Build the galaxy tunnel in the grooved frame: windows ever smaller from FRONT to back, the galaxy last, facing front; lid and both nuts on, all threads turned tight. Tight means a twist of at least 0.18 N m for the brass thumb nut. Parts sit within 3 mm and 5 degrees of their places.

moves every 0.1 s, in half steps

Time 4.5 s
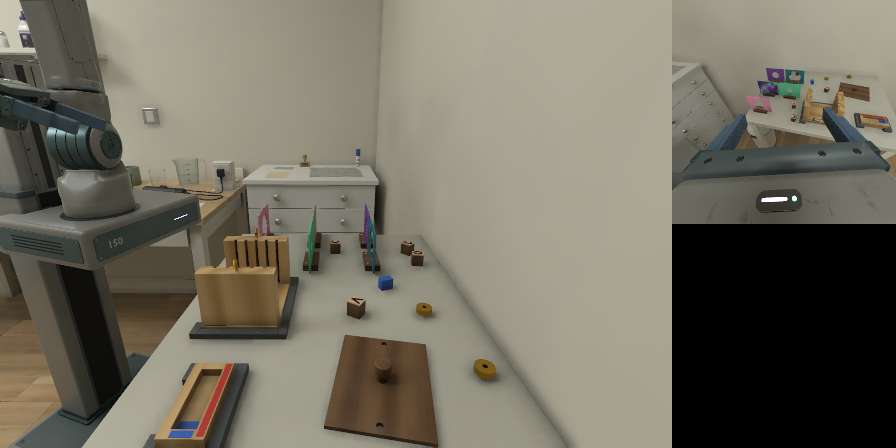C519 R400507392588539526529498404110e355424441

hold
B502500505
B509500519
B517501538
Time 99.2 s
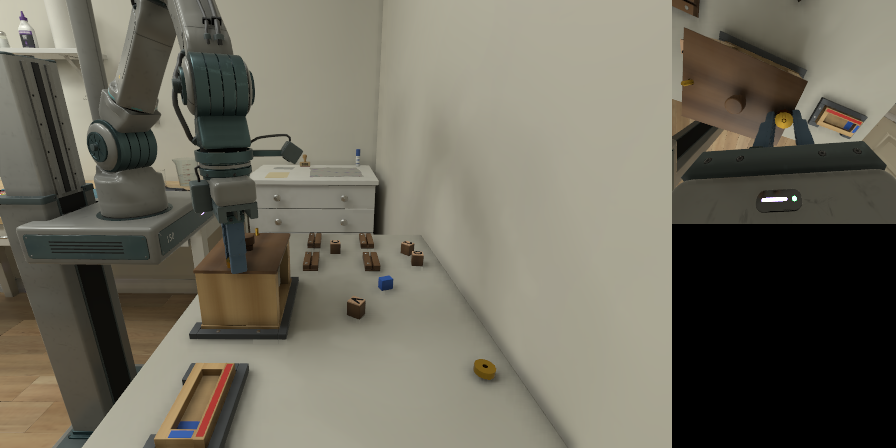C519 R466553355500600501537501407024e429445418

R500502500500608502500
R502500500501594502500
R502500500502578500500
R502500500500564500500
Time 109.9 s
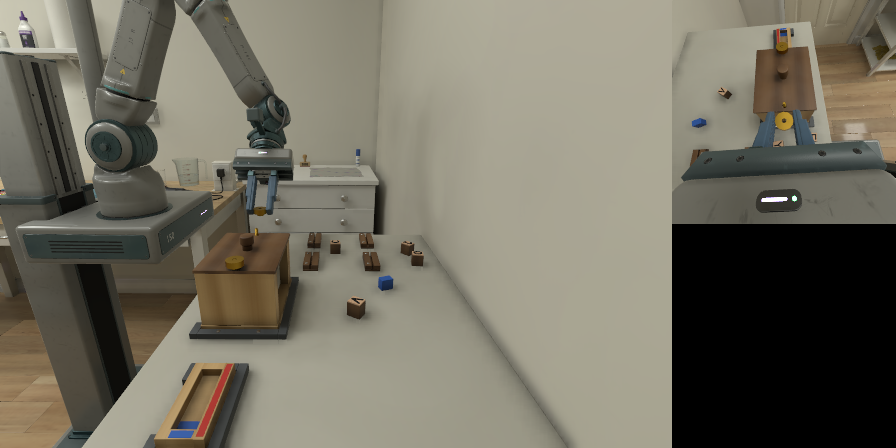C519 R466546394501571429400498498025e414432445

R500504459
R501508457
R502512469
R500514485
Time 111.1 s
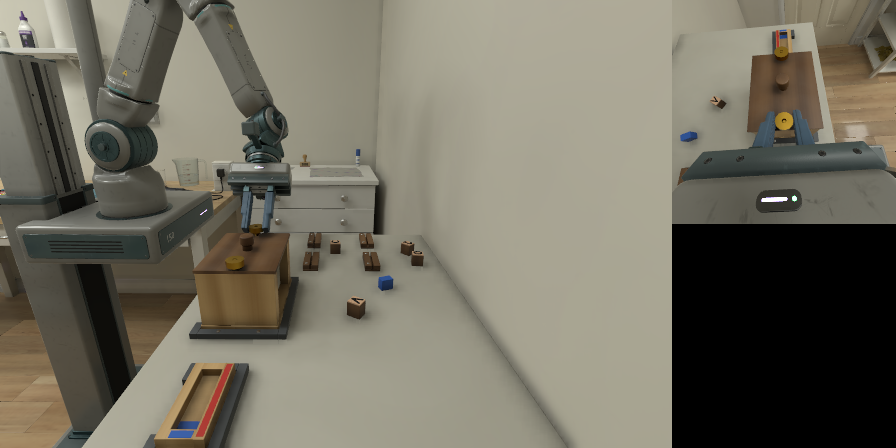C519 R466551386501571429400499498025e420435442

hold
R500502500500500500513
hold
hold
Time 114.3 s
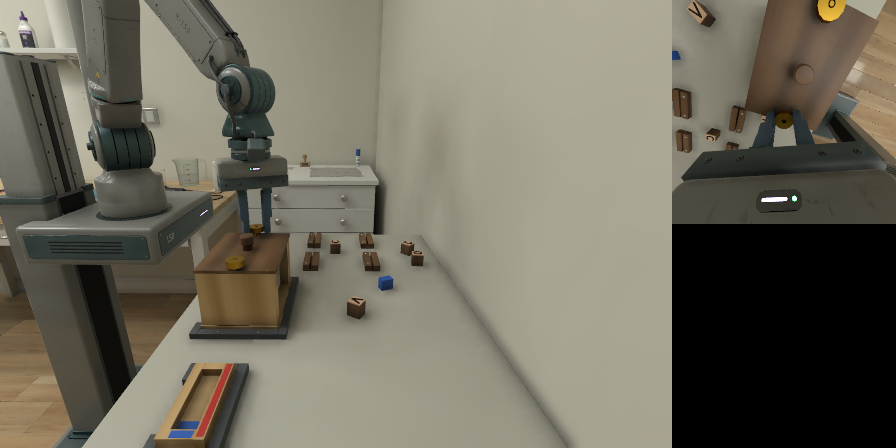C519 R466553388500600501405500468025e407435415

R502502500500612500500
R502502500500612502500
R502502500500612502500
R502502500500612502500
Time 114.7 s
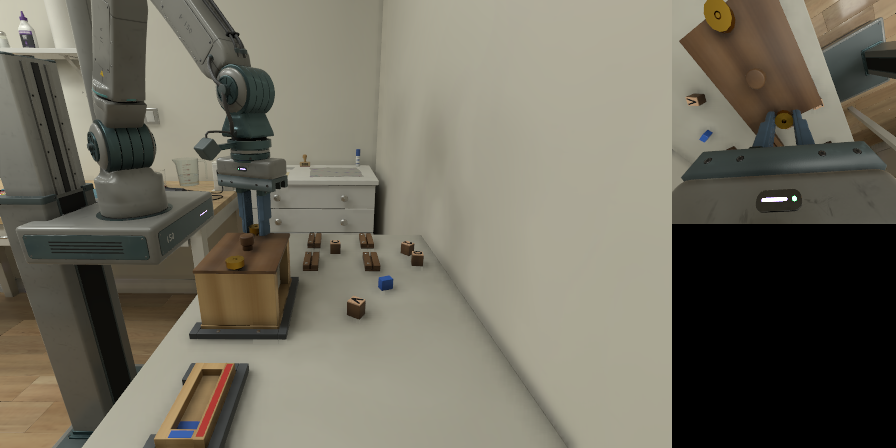C519 R466553387500600501408499540025e409434420

R502502500500612500500
R501502502500612500500
R502502500500612502500
R502502500500612502500
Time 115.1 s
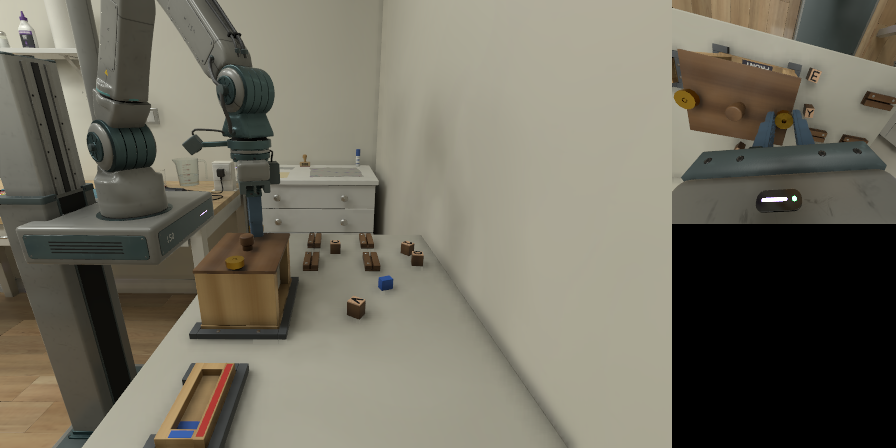C519 R466553387500600500479499598025e412434424

R504502501500612500500
R504502501500612500500
R504502501500612500500
R504502501500612500500
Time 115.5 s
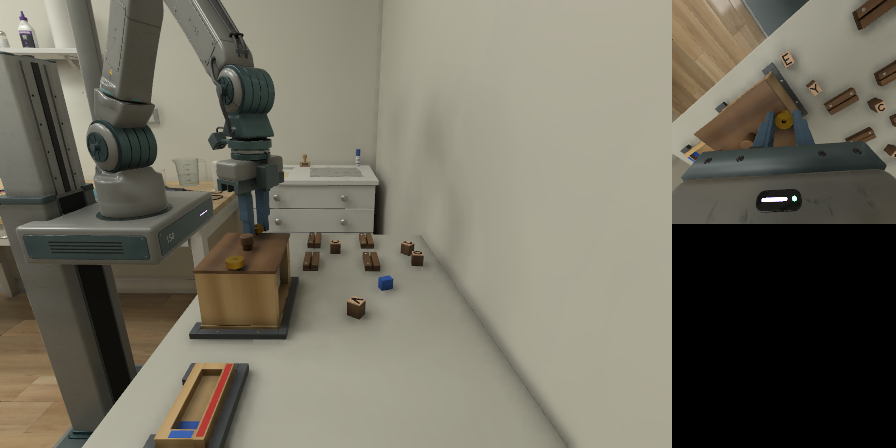C519 R466553388499600501551500586025e415434428

R504502501500612500500
R504502501500612500500
R502502500500612500500
R502502500500612500500
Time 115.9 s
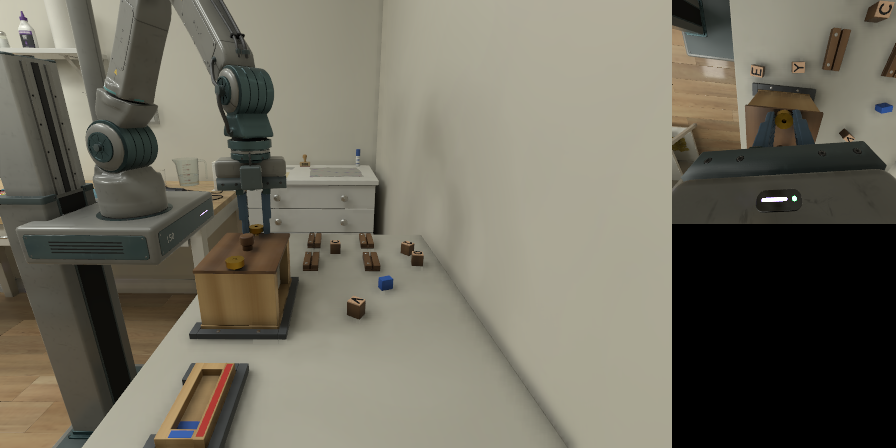C519 R466553388500600501598500520025e418435432

R502502500500612500500
R502502500500612502500
R502502500500612502500
R502504500500612502500
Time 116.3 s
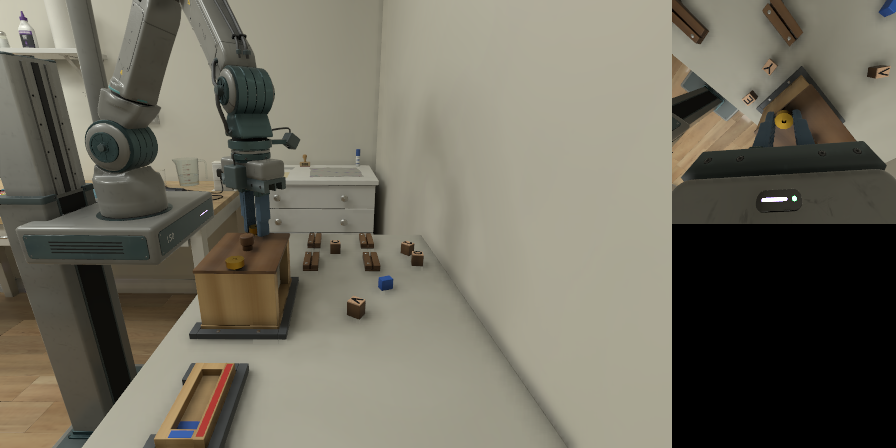C519 R466553387500600500573500432025e421436437

R502504500500612500500
R502504500500612500500
R502504500500612502500e530516535
R501504502501612502500
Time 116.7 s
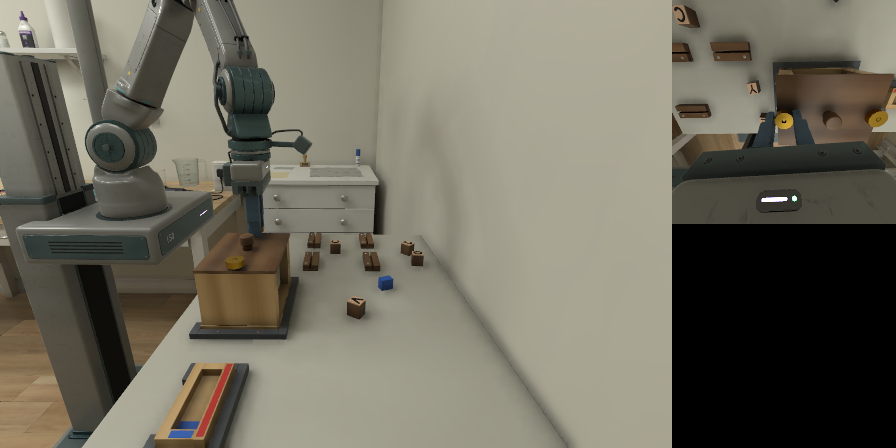C519 R466553387500600500498500400025e426438443

R501504502502612500500
R501504502500612500500
R500504502500612502500
R500506502501604502500e554544555
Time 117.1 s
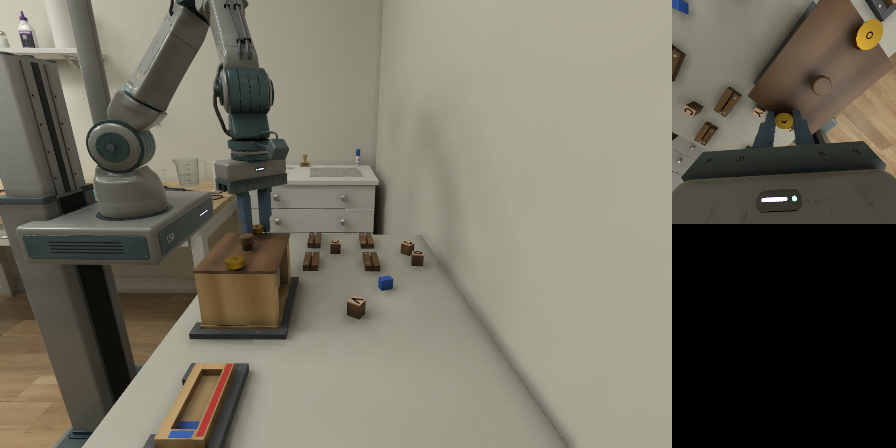C519 R466553387500600500424500435025e432442451

R501504502501564502500e548540547
R501504502500522502500
hold
R501504502500500500500
hold
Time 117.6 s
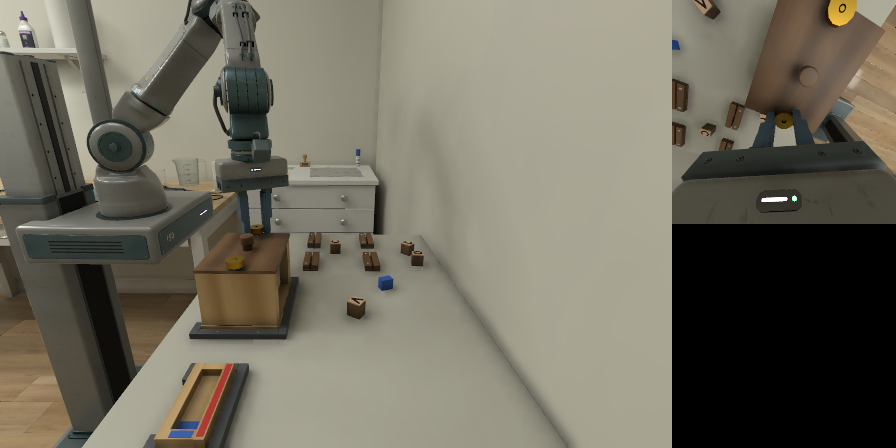C519 R466552387500600500413500451025e438447457

hold
R501504502500498500512
hold
hold
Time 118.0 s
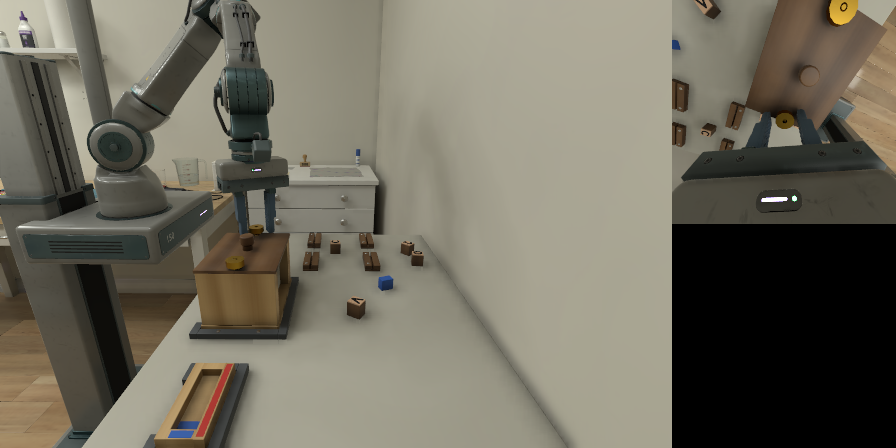C519 R467553388500600500413500451037e438447457

hold
R498500500500488500500
R499498498500446500500
R499498498500406500500
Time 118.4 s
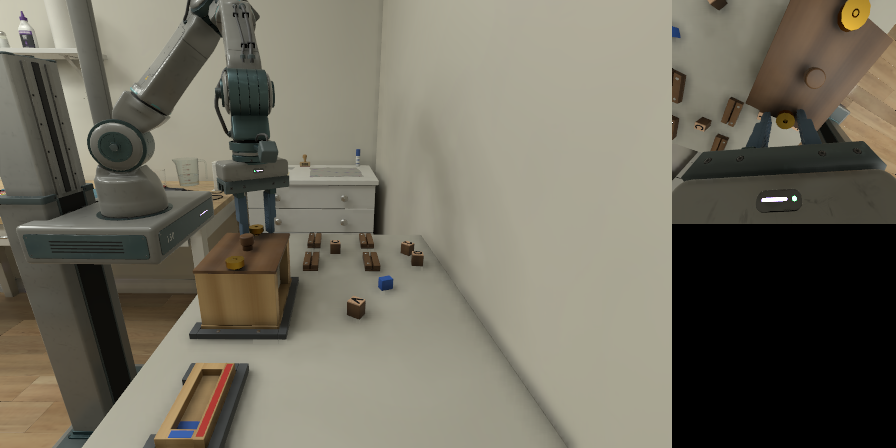C519 R466553388499600500423500436037e437446455

R500498498500388498500
R500498498500384498500
R500498500500384498500
R500500500500386498500
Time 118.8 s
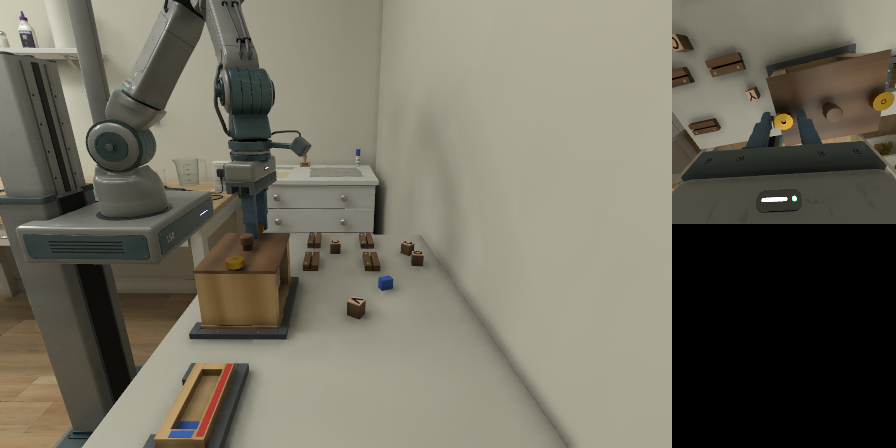C519 R466553387500600500487500401037e430440447

R500500500500386500500
R502500500500384500500
R502498500500384498500
R500498500500386498500
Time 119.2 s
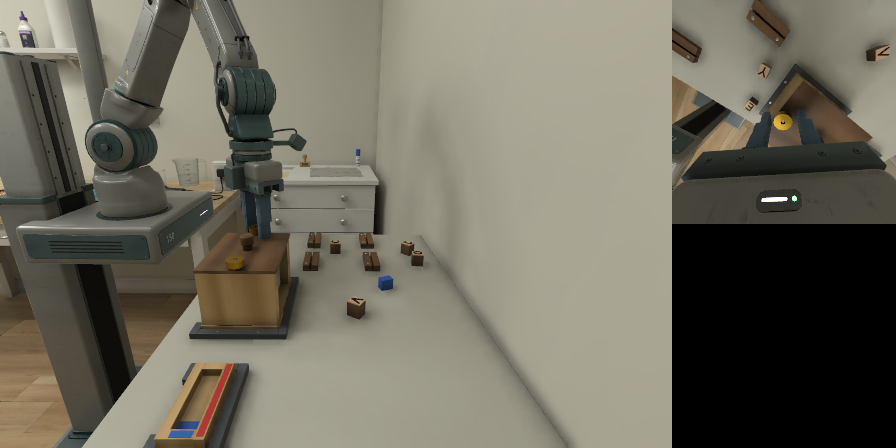C519 R467553387500600500567500426037e424437440

R498500501500386500500
R500500500500384500500
R500500500500384500500
R500500500500386500500
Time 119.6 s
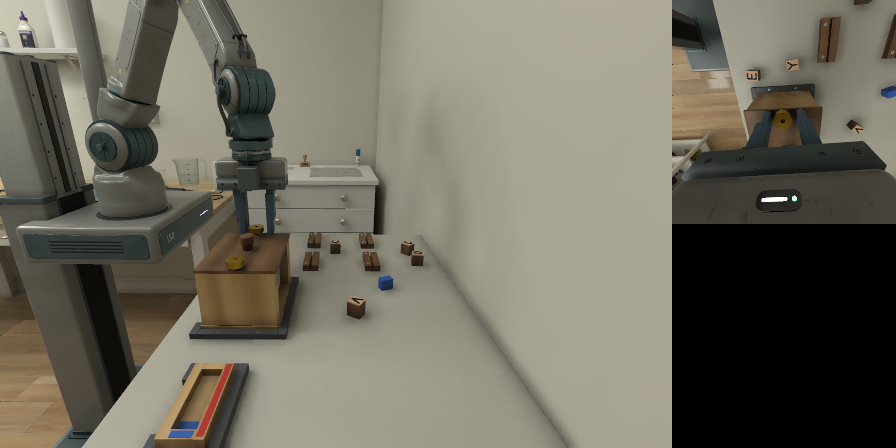C519 R466553387500600500599500515037e420435435

R500500500500386500500
R500500500502384499500
R500500500502384499500
R500498500500384500500
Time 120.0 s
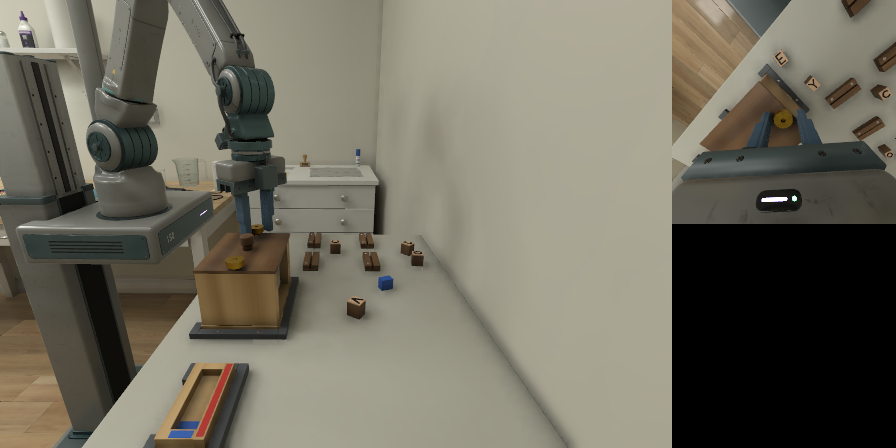C519 R466553387500600501553499585037e416435429

R500498500498384500500
R500500500500386500500
R498500500500386500500
R500500500500384498500
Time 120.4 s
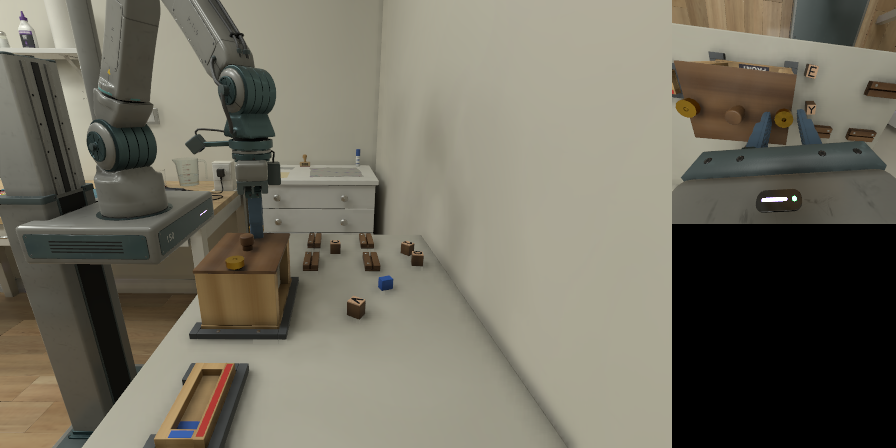C519 R466553388499600501469499595037e413434425

R500500500500384498500
R498500500500386500500
R500500500500386500500
R500500500500384500500
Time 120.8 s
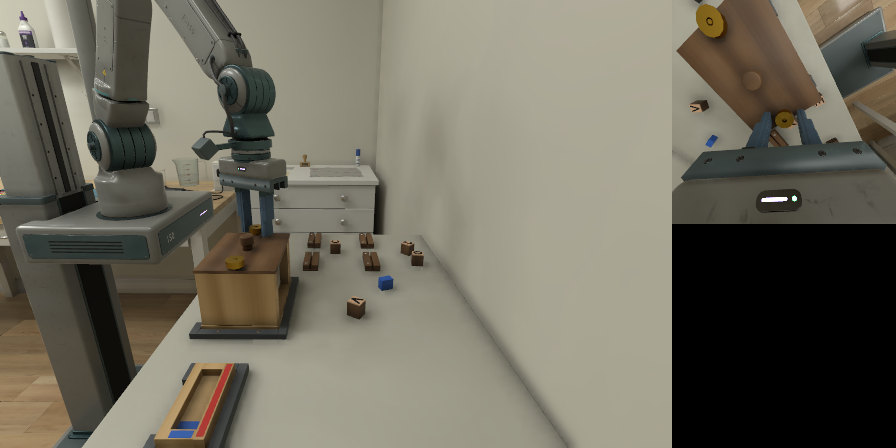C519 R466553388500600501412499548037e410434421

R500500500500384500500
R500500500500384500500
R500500500500386500500
R500500500500392498500
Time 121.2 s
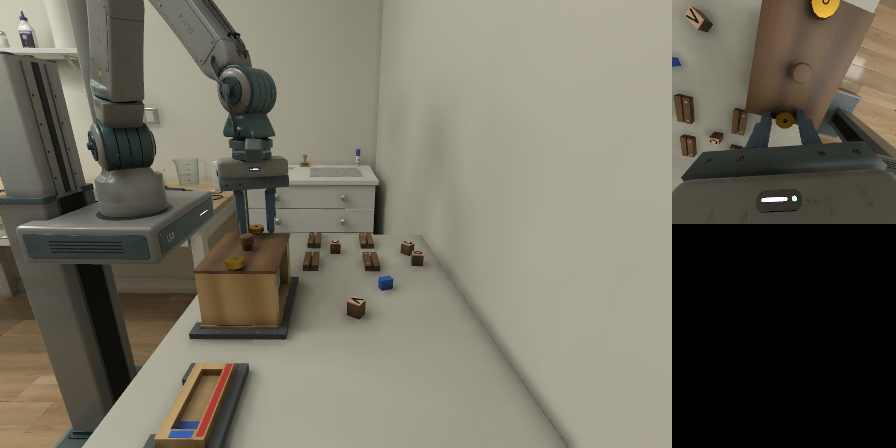C519 R466553388499600501411500454037e408435417

R500500500500420498500
R500500500500450500500
R500500500500476500500
R500500498500494500463
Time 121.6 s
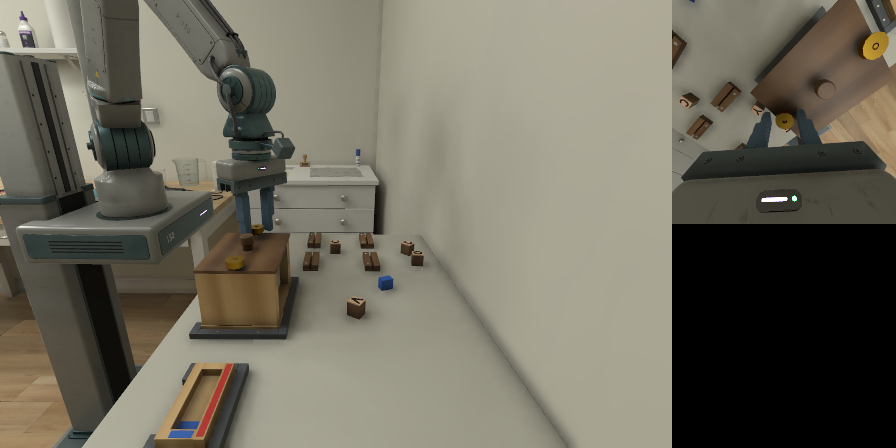C519 R466553388500600501439500421037e406435414

hold
R500500500
hold
R500500500500512500500
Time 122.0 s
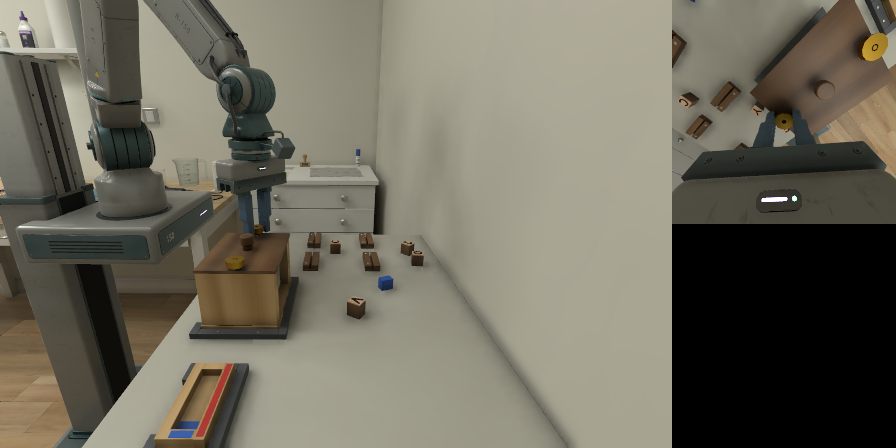C519 R466553387500600501439500421024e406435414

R500500500500552500500
R500500502500592500500
R500500502500608500500
R500500502500610500500
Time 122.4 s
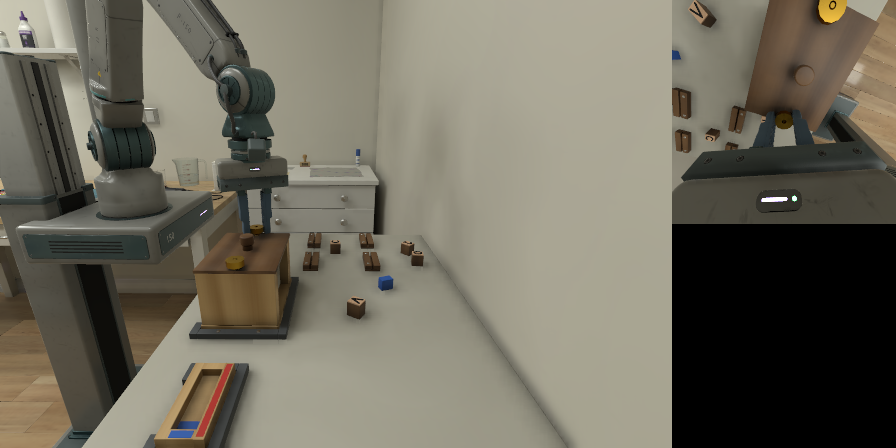C519 R466553387500600501406500467024e408434417

R501500502500612500500
R501500502500612500500
R501500502500612500500
R501500502502612500500
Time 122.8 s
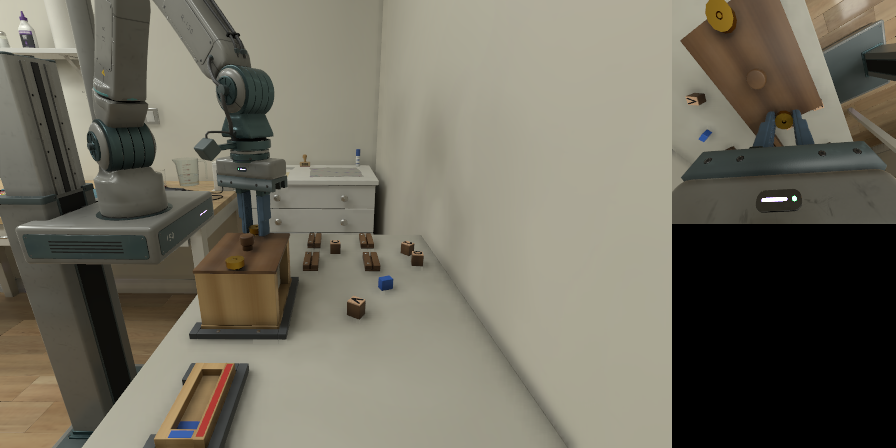C519 R466553387500600500413500549024e411434421

R503500503502612500500
R503500503500612500500
R504502501500612500500
R504502501502612500500
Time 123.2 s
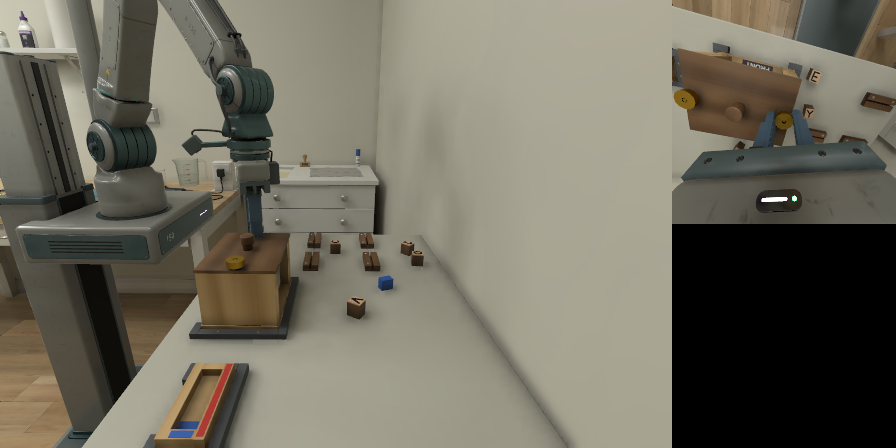C519 R466553387500600501478499598024e413434425

R504502501500612500500
R504502501500612500500
R504502501500612500500
R504502499502612500500e521506524
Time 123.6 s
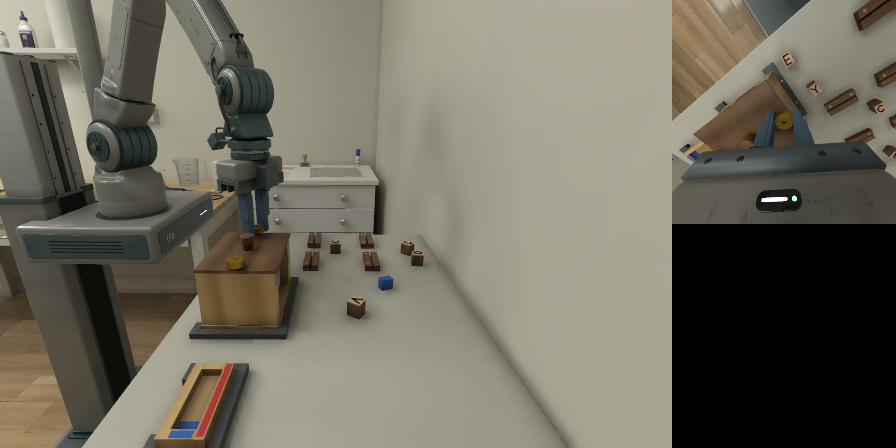C519 R466553388500600500550500587024e416434430

R504502499502610500500
R504502499500610500500
R503502497500612500500
R503502497500614500500
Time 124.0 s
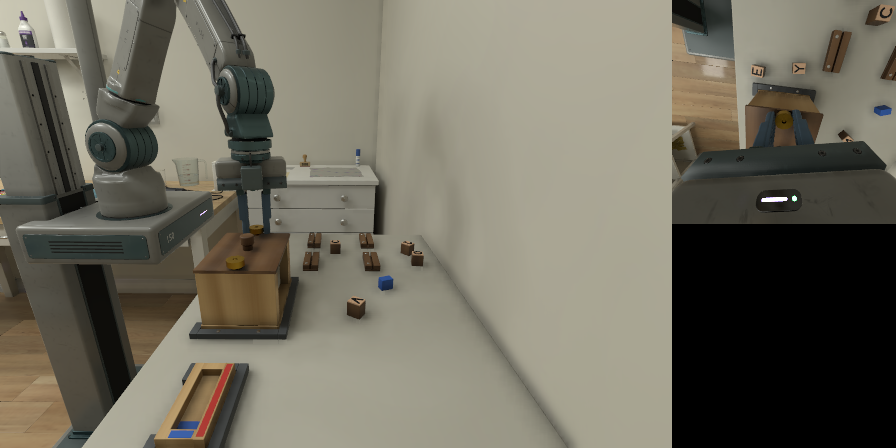C519 R466553388500600501599500511024e420436435

R503502497500612502500
R503502497500612502500
R500502498500612502500
R500502498500612502500
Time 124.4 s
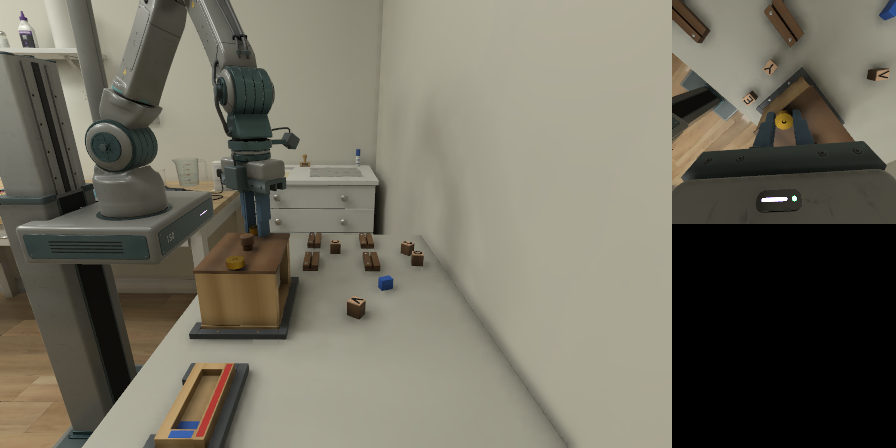C519 R466553388500600501574500433024e424437440

R500502498500612502500
R500502498500612502500
R500502500500612502500
R500502500501612502500
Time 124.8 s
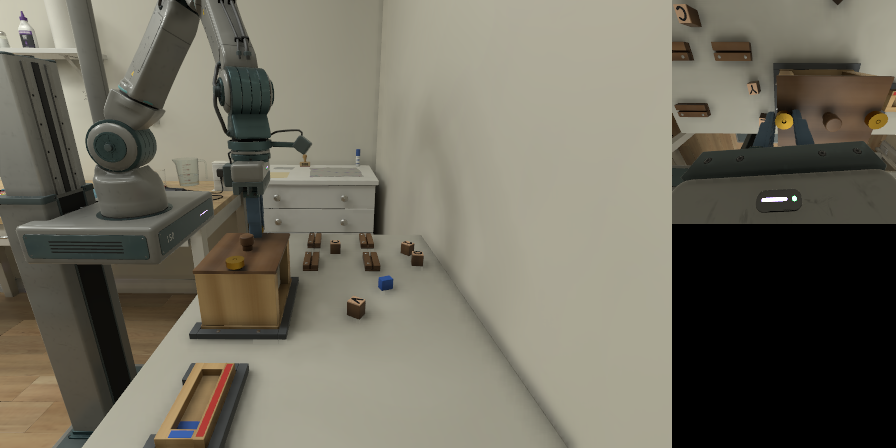C519 R466553387500600500510500400024e429440447

R500502502501612502500
R500502502501612502500
R500502502501612502500e539534541
R500504502501600502500e551548552
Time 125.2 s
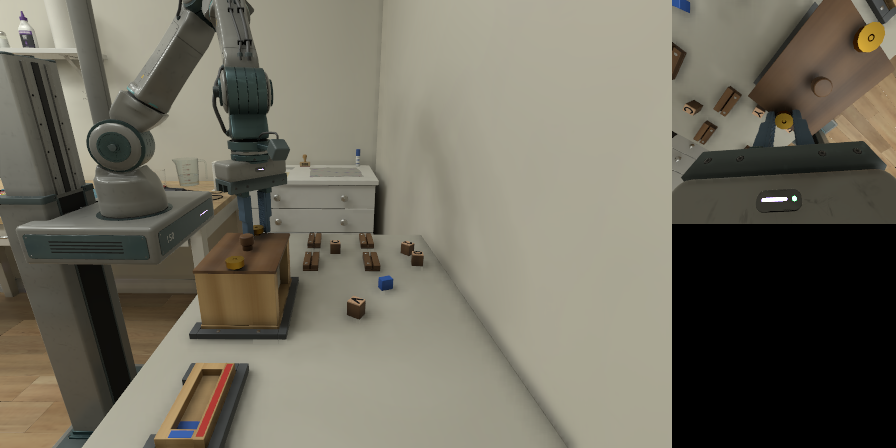C519 R466553387500600500425500434024e436446455

R500502502500560502500
R501502502500520502500
hold
hold
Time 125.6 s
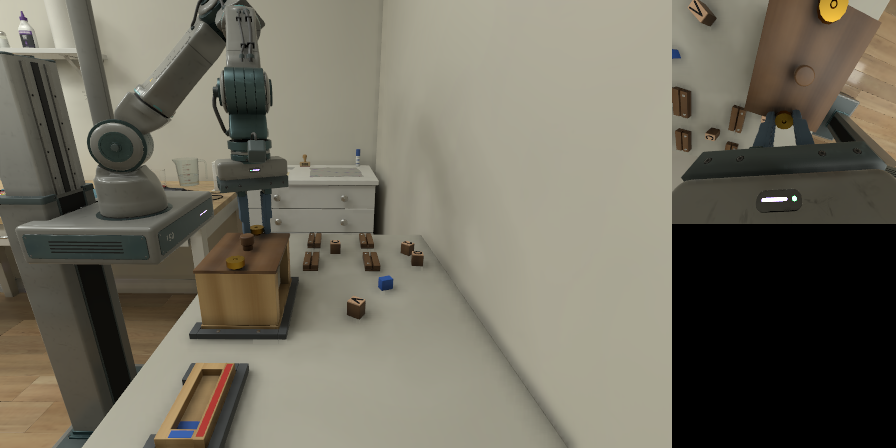C519 R466553387500600500410500457024e441450459

hold
hold
R500502502500498500513
hold
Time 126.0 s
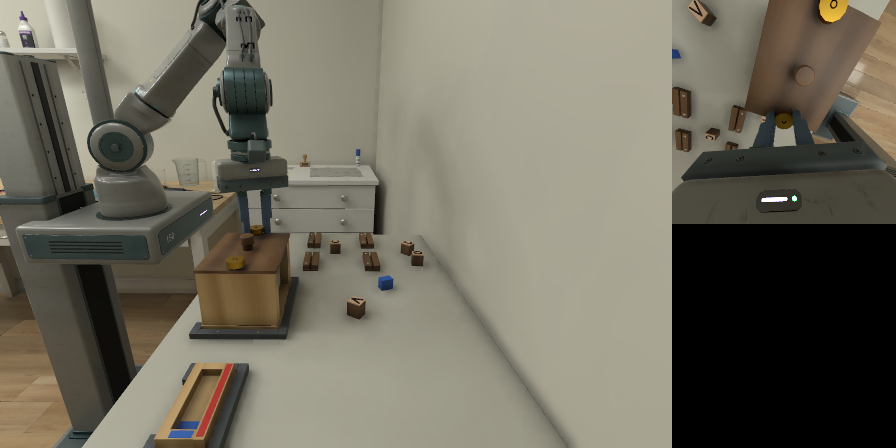C519 R466553387500600500410500457032e440450459

hold
hold
R500500498500478502500
R500500498500434500500
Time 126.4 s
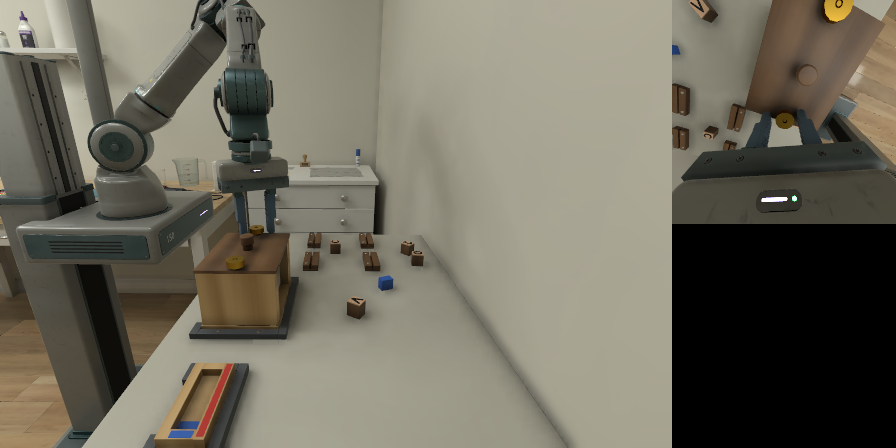C519 R467553387499600500413500451037e440450459

R500498498500398498500
R499498498500386498500
R500500500500384500500
R500500500500384500500
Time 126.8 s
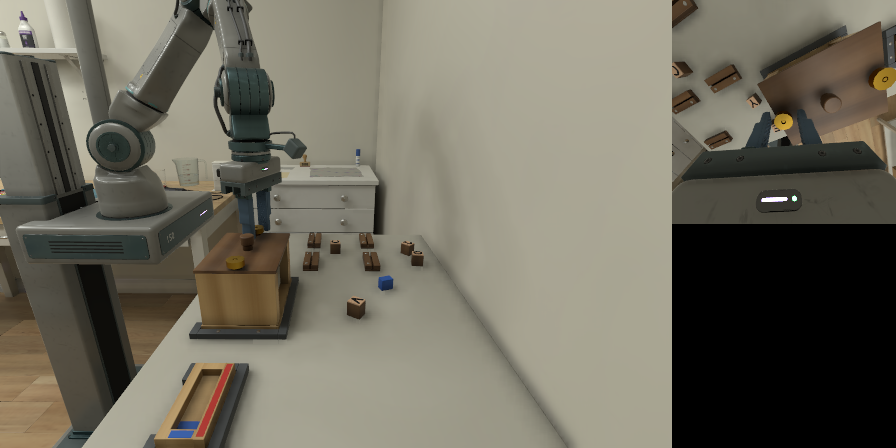C519 R466553387499600500476500403037e433443451

R500498500500384498500
R500498500500386498500
R500500500500386498500
R501500502500384500500
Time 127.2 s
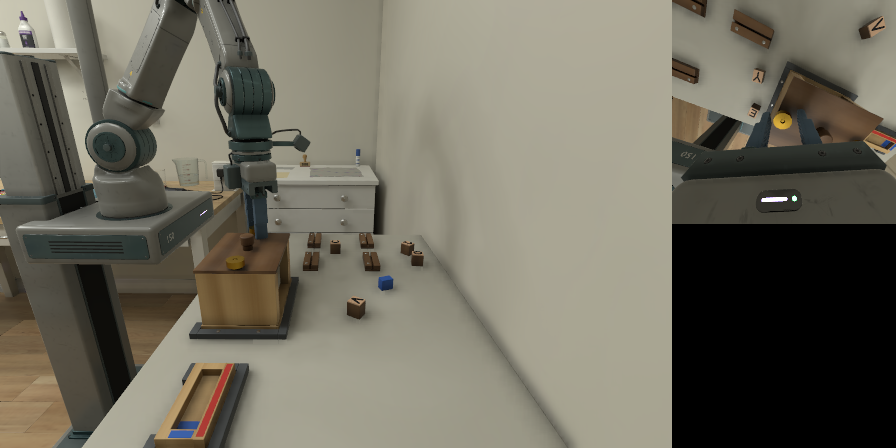C519 R467553387500600500558500419037e427439443

R500500502500384500500
R500500500500384498500
R500500500502386499500
R500498500500386500500
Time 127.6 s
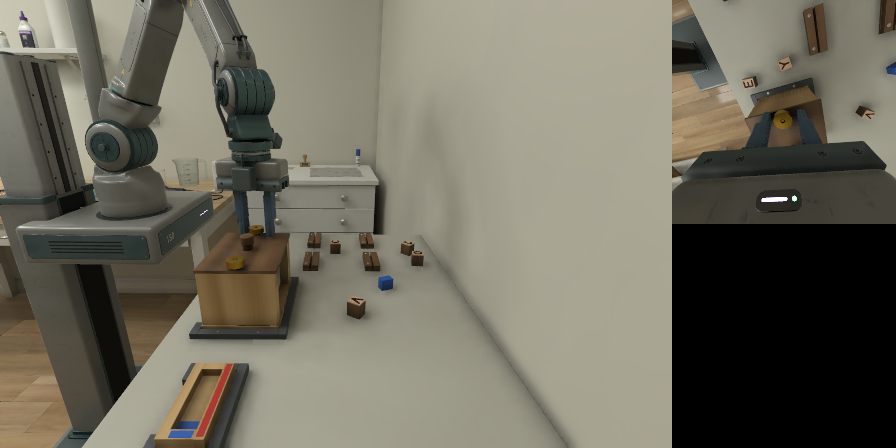C519 R466553387500600501600500493037e422436437

R500500500500384500500
R500500500500384500500
R500500500500386498500
R500500502500386498500
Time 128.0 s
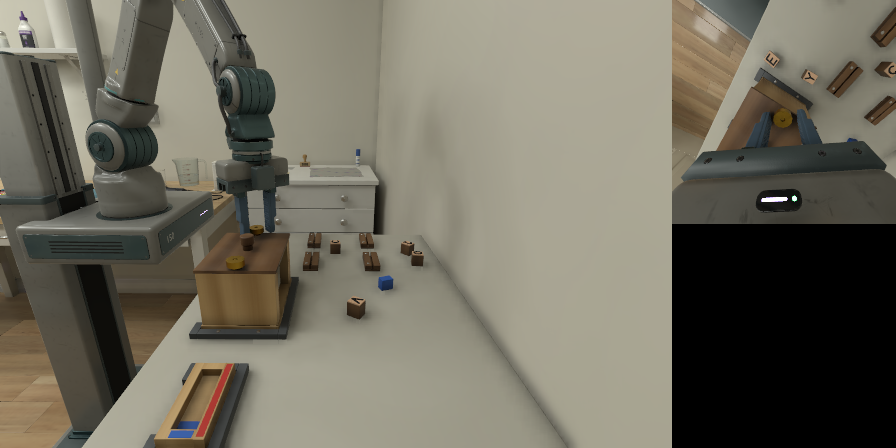C519 R467553387500600501570500571037e418435432

R498500500500384500500
R500500500500384500500
R500500500500386500500
R500498500500386500500
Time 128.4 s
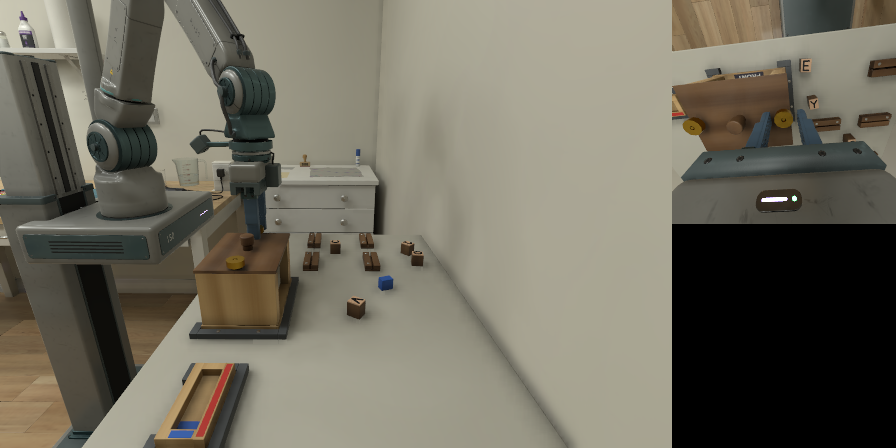C519 R466553388500600501491499600037e415434427

R500498500500384500500
R500500500500384498500
R498502500500386498500
R498500500500386500500
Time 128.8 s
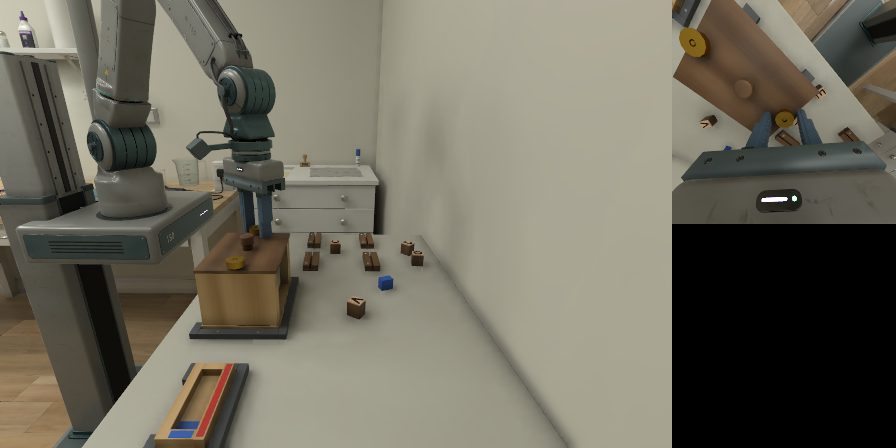C519 R466553388500600501425499566037e412434423

R500500500500384500500
R500500500500384500500
R500500498500384500500
R500500500500384500500
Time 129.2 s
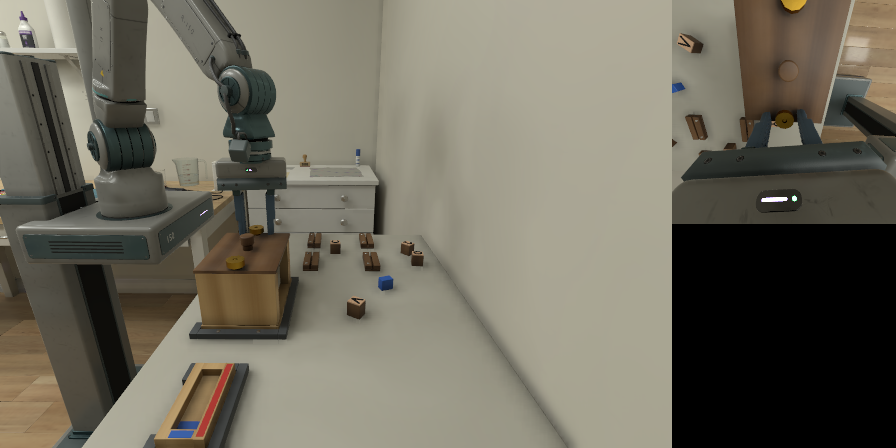C519 R466553388499600501403500474037e409434418

R500500500500400498500
R500500500500430498500
R500500500500460500500
R500500500500482500500
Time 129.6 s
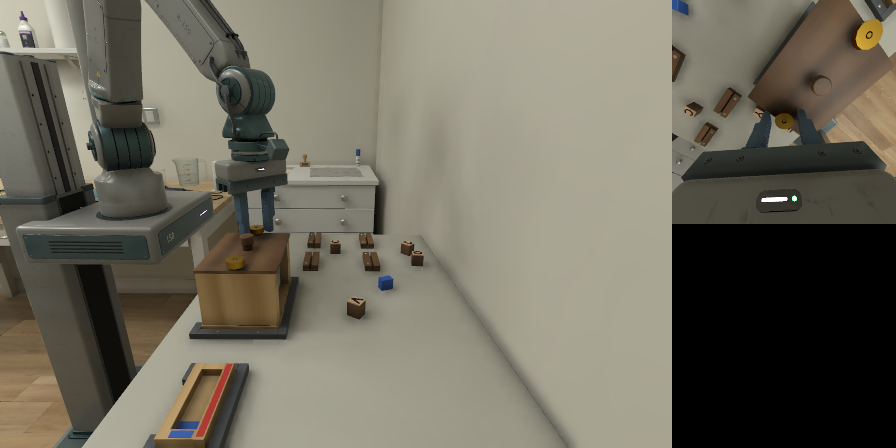C519 R466553388500600501432500427037e407435416

R500500500500496500463
hold
hold
hold
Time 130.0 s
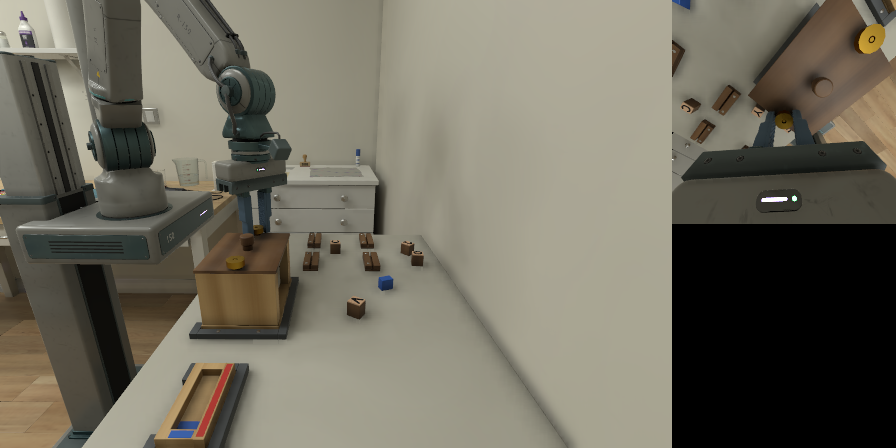C519 R466553388500600501434500425024e407435415

R500500500500522500500
R500500500500566500500
R500500500500598500500
R502500500500610500500
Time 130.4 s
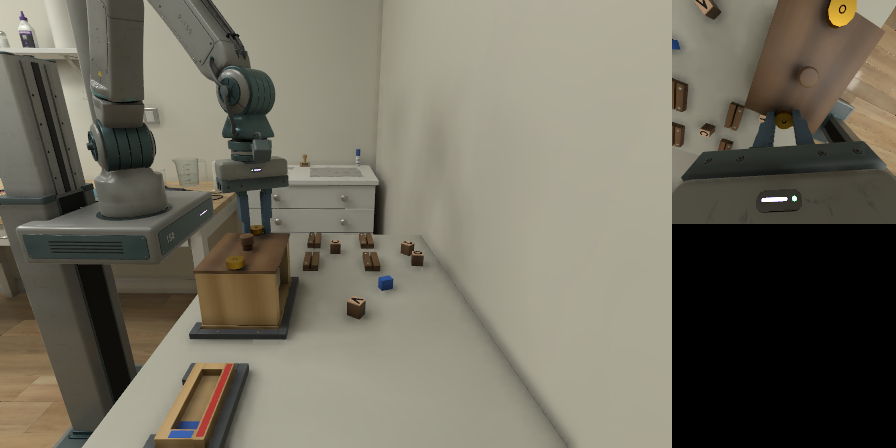C519 R466553387500600501413500450024e408434418

R502500500500610500500
R502500500500610500500
R502500500500612500500e516500525
R502500500500612500500
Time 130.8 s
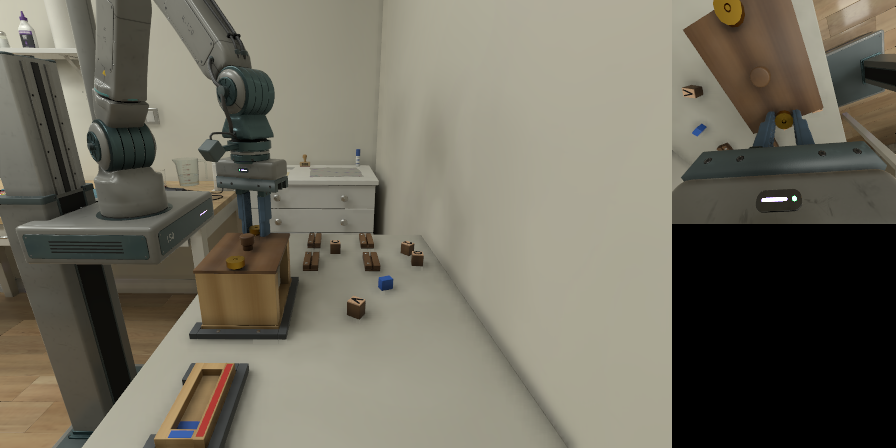C519 R466553387500600501409500541024e411434422

R504500501500612500500
R504500501500612500500
R504500501500612500500
R504500501500610500500
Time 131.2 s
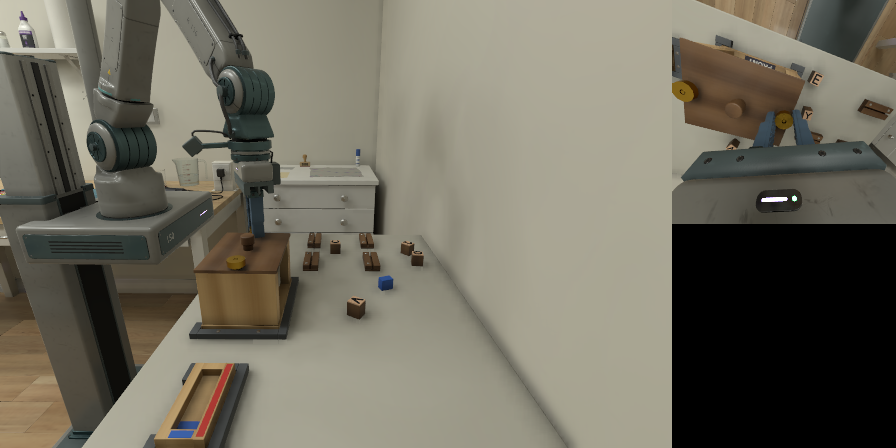C519 R466553387500600500470499595024e414434427

R504500501500610500500
R504500501500612500500
R502500499500612500500
R502500499502612499500
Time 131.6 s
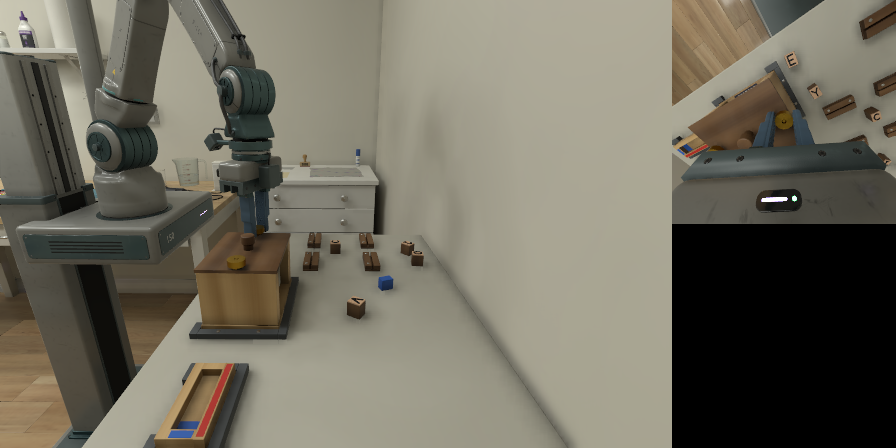C519 R466553388499600500550500586024e417435431

R502500499500612498500
R504500499500612500500
R504500499500610500500
R503500497500610500500e524508529
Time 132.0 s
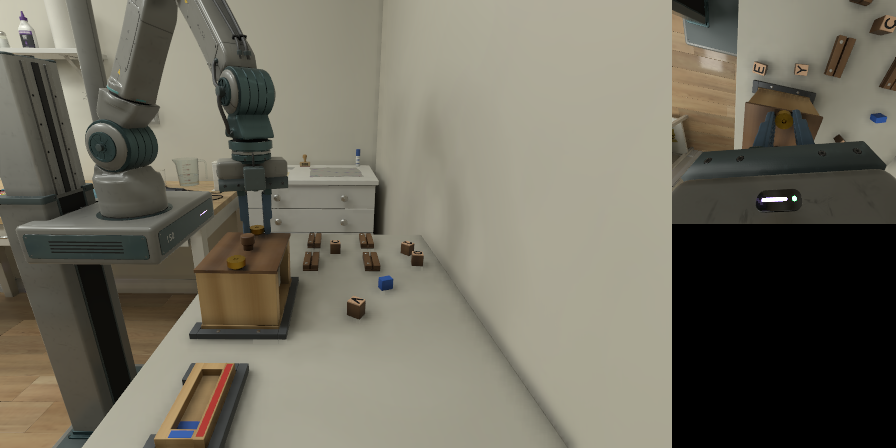C519 R466553388499600501598500520024e420436435

R503502497500612500500
R503502497500612502500
R501502496500612502500
R501502496500612502500
